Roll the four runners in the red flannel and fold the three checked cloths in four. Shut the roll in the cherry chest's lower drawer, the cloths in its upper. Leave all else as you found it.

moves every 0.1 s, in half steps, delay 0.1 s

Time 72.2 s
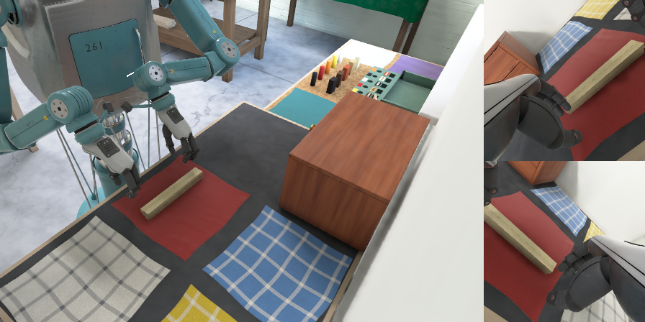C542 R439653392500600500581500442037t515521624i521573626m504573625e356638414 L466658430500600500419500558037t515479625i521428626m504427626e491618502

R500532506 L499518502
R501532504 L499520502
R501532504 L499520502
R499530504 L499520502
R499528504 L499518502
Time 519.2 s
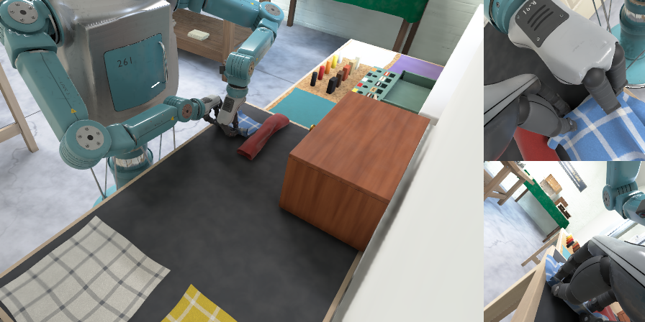C542 R490666487534589530549456575001t513533624i520550625m504549627e420625397 L504666475529590533552456574000t515462625i520446626m505448626e528601542

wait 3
Rt503515496i500494497 L502498501m500506497
Rt502510497i501499499m501499497 L503496503t501489496i500504498m500501498
Rt502501499i501509500m500511499 L504496506t500501498i501495499m500492499
R501500503t501494500i500515501m500515500 L504496506t500510499i501489500m500487499
Rt501491501i500515501m500515500 L504496506t500512499i500489500m500487499
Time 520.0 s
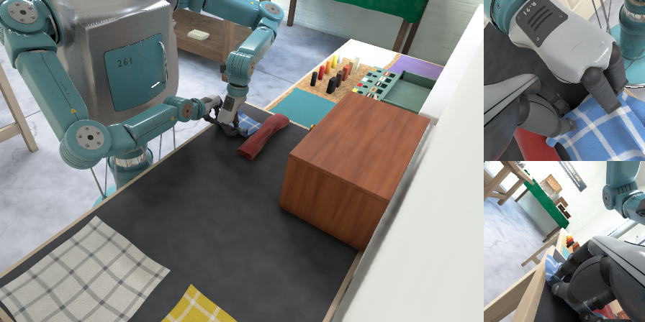C542 R490666487534589530549456575002t514535624i521553625m504552626e420625397 L504666475529590533552456574001t515461625i521444625m504445626e528601543

R502498501i500509501 L504496506t500510500m500492500
Rt500497500i500503500m500503499 Lt500504500
hold
L500500500
hold
hold
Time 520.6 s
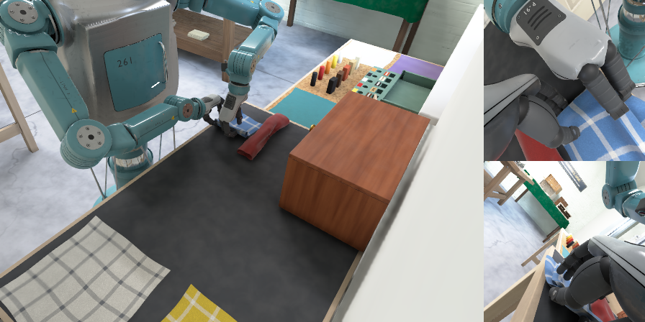C542 R491666487534589530549456575024t515527624i521567625m504566625e421625397 L505665476529590533552456574025t515473624i521433625m504433625e528600544

R497500497 L497500497
R494500492 L494500492
R489502483 L489500483
R485502478 L486500478
R483502475 L483502475
R483500475 L481500474
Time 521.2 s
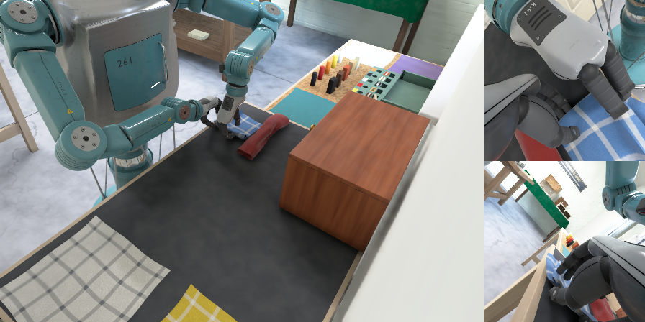C542 R488666484534589530549456575024t515527624i521567625m504566625e418624394 L503665473529590533552456573025t515473624i521433625m504433625e528601540

R483496477 L483496477
R484488479 L486488480
R487476483 L489476483
R490464486499502502500 L490464486498498499500
R488460479499504504500 L495460485497494501500
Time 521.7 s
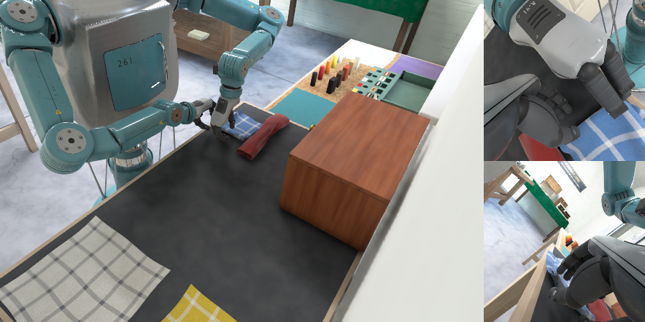C542 R484663479534589530549456575024t515527624i521567625m504566625e414622389 L499662468530590533552456574025t515473624i521433625m504433625e528602533

R484462467498508506500 L497464484494488504500
R478470450495516507500 L500470477489482507500
R473476438494522511500e452486468 L504476472487476508500
R469478432493524513500 L504478470487472508500
R468478429493524513500 L504480470485470507500
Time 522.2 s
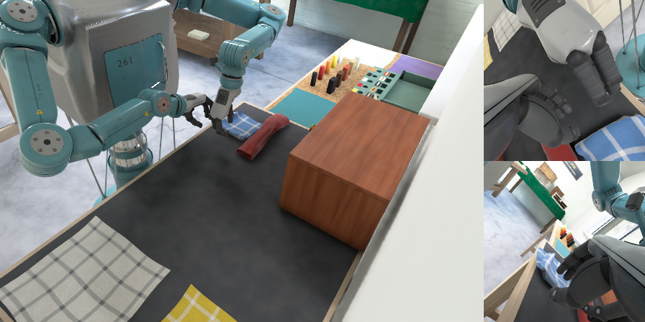C542 R479654468532592524560461570024t515527624i521567625m504566625e406618382 L498654462522593529543464583025t515473624i521433625m504433625e528599532

R468478427493524513500 L504480470484470509500
R468478427492524512500 L504480472484470509500
R468480427492524512500 L504482472484470509500
R470482428493524513500 L504482472484470509500
R474484429495526513500 L506484470485470505500e500500500
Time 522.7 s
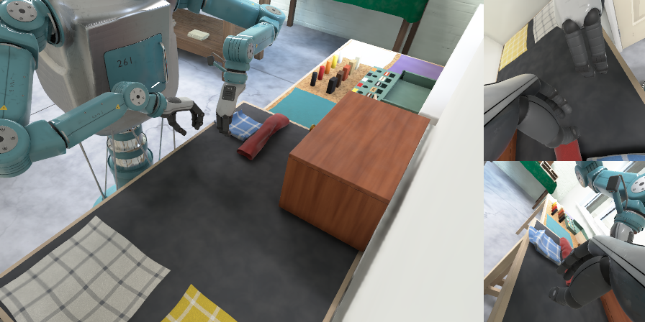C542 R470649448525596511578473557024t515527624i521567625m504566625e391611374 L499648454507598520520479596025t515473624i521433625m504433625e528600534

R480488431496528511500 L508488471489468502500
R485492433499532510500 L512492472489468500500
R487496434501534509500 L514494473492468499500
R490498433501534509500 L516494474492466497500
R490498433499532508500 L514496471492466497500
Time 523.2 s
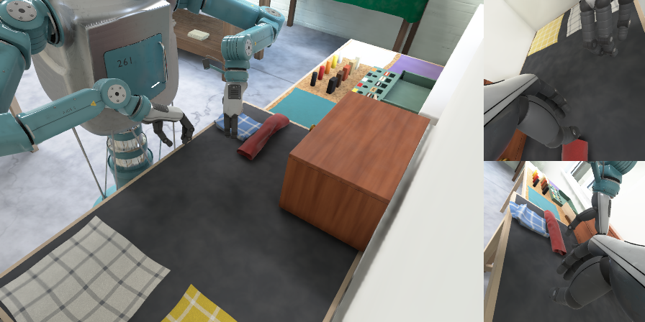C542 R464646429517598504593482534024t515527624i521567625m504566625e379604371 L501645446500599510492490599025t515473624i521433625m504433625e528602532

R489498435499534508500 L516496472492468497500
R489498435501534509500e472478496 L516496474492468497500
R489498435501532509500e476476496 L515496476492468497500
R490498439500530506500 L512496477492470499500
R493500453500524506500 L511496481494476498500
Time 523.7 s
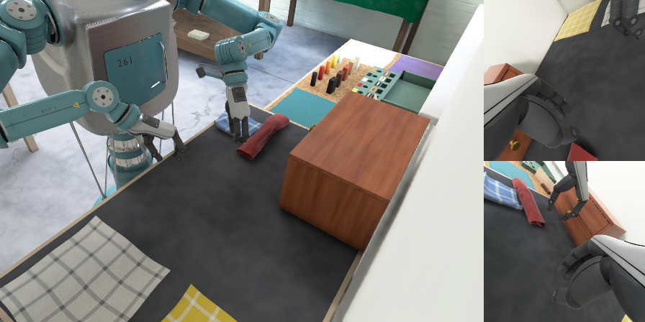C542 R461645411510599500599490504024t515527624i521567625m504566625e371599370 L505644438499600503462497592025t515473624i521433625m504433625e526604526

R496498469501516504500 L507498487496484499500
L502500494498492499500
R499500496 L501500498
hold
hold
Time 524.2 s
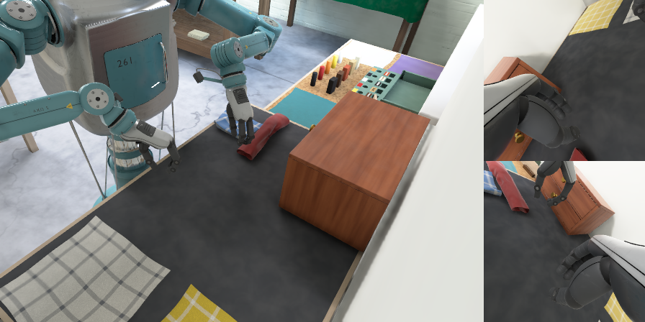C542 R460645404507600500599493491024t515527624i521567625m504566625e368597370 L507644435500600500450500587025t515473624i521433625m504433625e525605523

R499502491500504500500t500497500i500503500m500504500 L501500504
R497504480499508502500t500491500i500508500m500509500 L506498508500498500500
R492508463501512503500t500486500i500513500m500514500 L510498514500496500500
R491512448501514503500t500483500i500516500m500516500 L513496517500494500500
R490514439501518503500t500482500i500517500m500517500 L514496520500492500500
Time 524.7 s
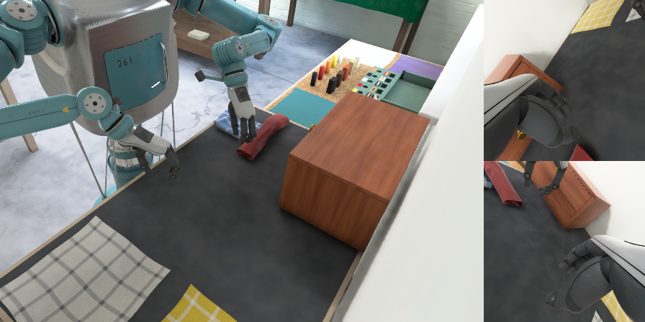C542 R459646398506600500599494485046t515517624i521577626m504578625e366597370 L508643437500600500449500586025t515473624i521433625m504433625e525605525

R490512437499520502500t500482500i500518500m500517500 L514496522500492500500
R488512437499520502500t500482499i500514500m500517500 L515496522500492500500e505490521
R488514437501518504500t500487499i500512499m500513500 L515496522500492500500
R488514438501518504500i500507499 L515496522500492500500
R489516441501518503500 L515496522500492500500
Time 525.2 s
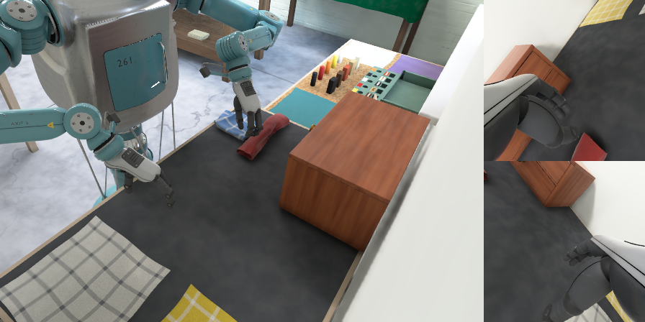C542 R456650381503600500595497468096t515490624i521602625m504603625e361594371 L512642443500600500442500582025t515473624i521433625m504433625e527604530

R488518443499518502500 L516496521500492500500
R488522445499518502500 L515498522502490501500
R489522447500518500500 L517500523502490501500
R488524449500516500500 L517500523501488498500
R489526454500516500500 L517498523501488498500
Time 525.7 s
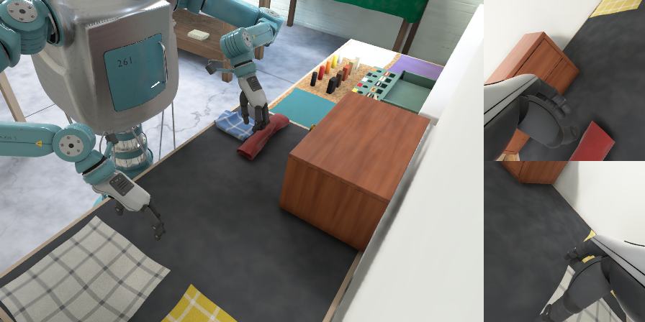C542 R452655367502600500588499453096t515489623i521604625m504604625e358594372 L517642449500600500435500576025t515473624i521433625m504433625e527603536

R490526456500514500500 L515498522500490500500
R491524465499512502500 L512498519500492500500
R494524475499508502500 L510500514500492500500
R498526489 L507500511500494500500
R499528497 L506500508500496500500
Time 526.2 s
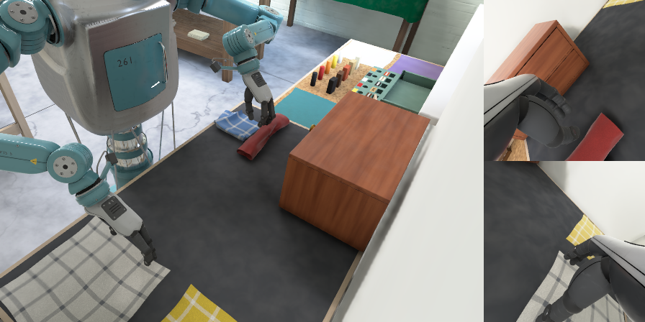C542 R450662357501600500583500444096t515489623i521604625m504604625e358596372 L520641454500600500429500570025t515473624i521433625m504433625e527603540

R500526500 L504500506
R500524500 L504500506500498500500
R500518500e505498498 L503500503500498500500
R500512500e503498499 L503500503
L501500503500498500500
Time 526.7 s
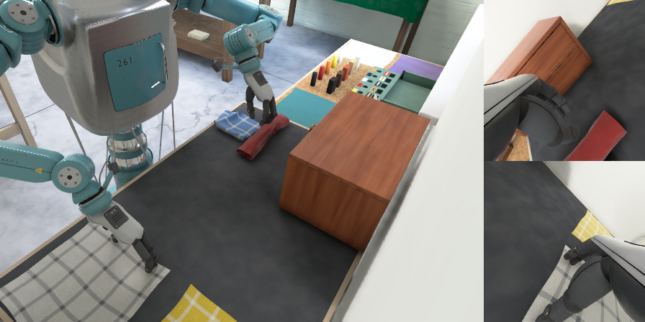C542 R450668357501600500583499444096t515489623i521604625m504604625e360598372 L521641455500600500428500569025t515473624i521433625m504433625e527603542

hold
hold
hold
R503502503m501500500
R510502508
R521502518
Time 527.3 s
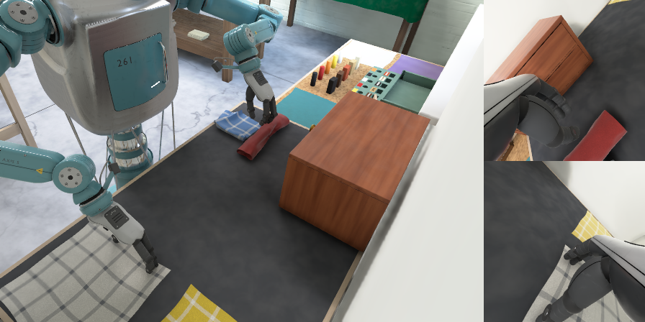C542 R451668357501600500583499444096t515489623i521604625m504605625e360598372 L521641456500600500427500568025t515473624i521433625m504433625e527603542

R533502527
R541502534500500500500
R542502536t501500500m500499500
R544502537
R545502535
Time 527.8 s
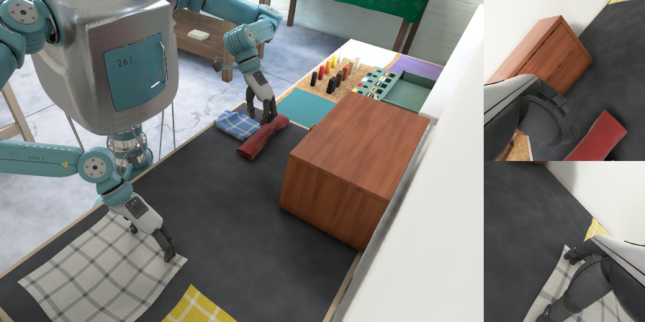C542 R460668365501600499583499444096t515489623i521604625m504604625e367602372 L521641456500600500427500568025t515473624i521433625m504433625e527603542

R545502535
R544502537
R544502537
R544502537t501501500m501500501
R545502535500502500500
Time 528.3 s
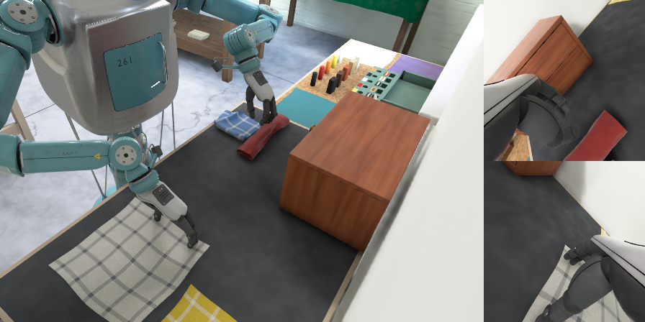C542 R472668375501600499583499444096t515489623i521604625m504604625e379609373 L521641456500600500427500568025t515473624i521433625m504433625e527603542

R545504535
R544504537
R544502537
R544502537
R545502535
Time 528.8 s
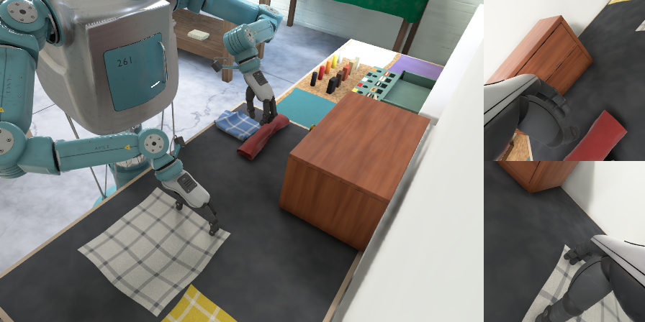C542 R484668384501600499582499443096t515490623i521604625m504605626e392614376 L521641456500600500427500568025t515473624i521433625m504433625e527603542

R542504536
R542504536m500499500
R544502537
R545502535502500501500
R545504535t499500500
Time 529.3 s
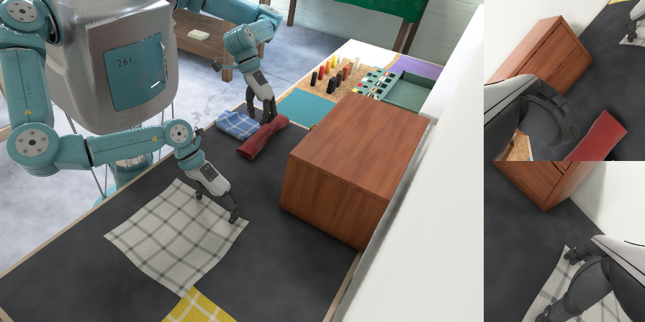C542 R496668394501600499582499443096t515490623i521604625m504604625e404617381 L521641456500600500427500568025t515473624i521433625m504433625e527603542

R545504535
R542502536
R541502534
R536504530t501500500
R526504522
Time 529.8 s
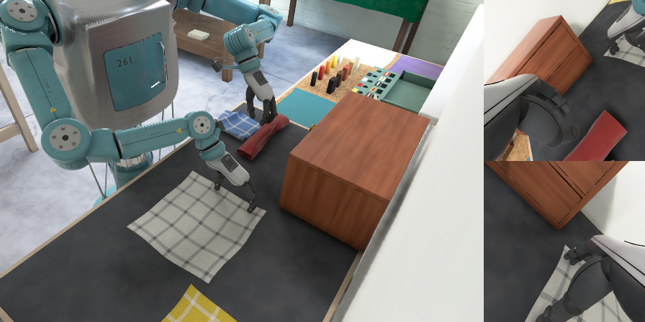C542 R507668403501600500582499443096t514490623i521604625m504604625e417619389 L521641456500600500427500568025t515473624i521433625m504433625e527603542

R515502512m501499500
R505502504
hold
Rm501500500
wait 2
R500498500
R500492500
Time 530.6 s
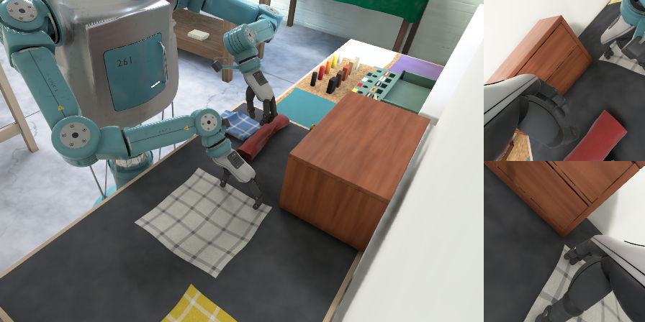C542 R510668405501600500582499443096t515490623i521604625m505604625e420619392 L521641456500600500427500568025t515473624i521433625m504433625e527603542

R500486500
R501484498m499500500
R501488498
R502492501
hold
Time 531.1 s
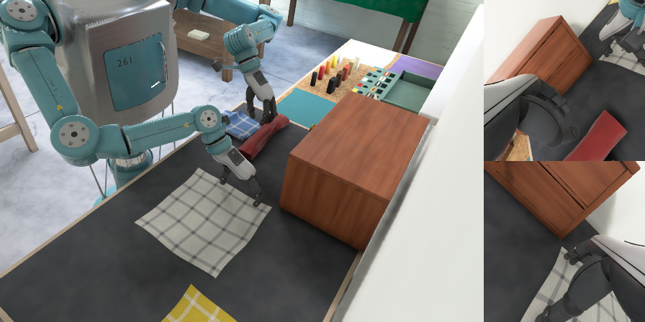C542 R510666405501600500582499443096t515490623i521604625m504604625e421618391 L521641456500600500427500568025t515473624i521433625m504433625e527603542

hold
hold
R493496491t500507501i500497501m500497500 L497502490t500504500i500497500m500497500
R483492481t500510501i500491500m500491500 L494506481t500509500i500491500m500491500
R471486468i500488500m500487500 L490510469502498501500t500514500i500486500m500486500
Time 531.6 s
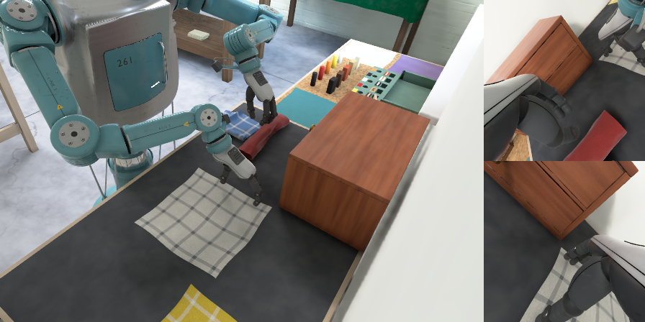C542 R509665405501600500582499443096t516491623i521604625m504603625e420618390 L521641455500600500427500568026t515474624i521433625m504432625e527603541

R460482458t500506500i500491499m500494500 L485512459502496501500t500517500i500484500m500484500
R454478450500498500500t499505500i500497500m500495500 L481514451500494500500t500516500i500485500m500485500e497508444
R453476447t500505500i500498500m500498500e451478459 L480514448
R454476450t500502500i500499500 L482514449500496500500t500505500
R454476450499498502500m500499500 L482514449500496500500
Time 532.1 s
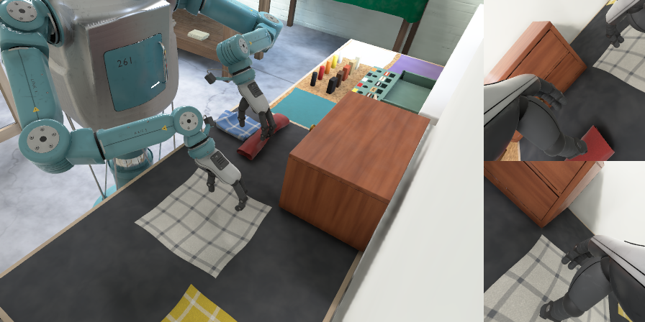C542 R499660394501600500583499444073t515503624i521591625m504591625e409615382 L517645444500600501425499566069t515495624i521411625m504411625e526605528

R454480450 L480518448500496500500
R455486448 L478520448498494499500
R454498450 L478522448498494499500
R455504452 L477524445
R455510452 L476528443501496498500
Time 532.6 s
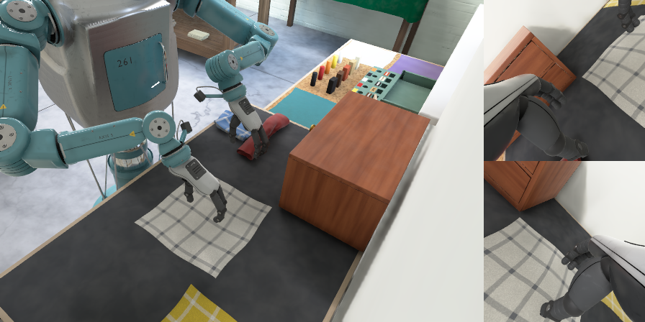C542 R487656380501600499583499444072t515504624i521590625m504591625e395611375 L512649430499600500422499562072t515497624i521410625m504410625e521609513

R457510453500502500500 L475528445500494500500
R457512453 L475528445498494499500e468506446
R458512456 L476528447498496499500
R465516462e464484494 L482526455
R474518472 L486528467498498499500
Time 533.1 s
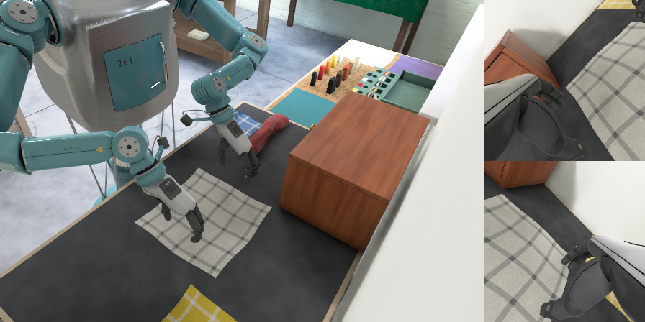C542 R475658368501600499583499444072t515504624i521590625m504591625e381608372 L505657415500600501419500559072t515497624i521410625m504410625e512611498

R486522485500502500500 L491528482498498499500
R496528494 L496530492
R500528500 L499530497
R499528502 L501528503
R500522500 L501520503
